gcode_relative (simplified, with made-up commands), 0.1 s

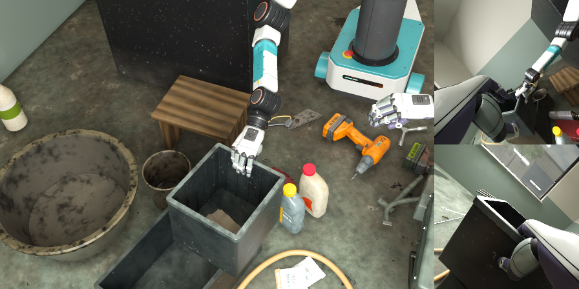R 858 -181 377, 41 -1 -91, 91 0 41, 4, tips 14 32 122, 21 53 120, 3 48 120, -12 52 119, -26 56 107. L 705 141 585, 16 -50 -85, -26 81 -53, 50, tips 15 -15 122, 21 -80 123, 4 -80 123, -13 -80 120, -28 -82 106. Camera 1650 192 1583, -55 -32 -77, -43 90 -7

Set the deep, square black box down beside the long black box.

T1 G91 G1 X2.2 Y-0.6 Z-3.7 A0.3 B1.0 C0.0 S0.0
T2 G91 G1 X0.0 Y0.0 Z0.0 A0.0 B0.0 C0.0 S49.9
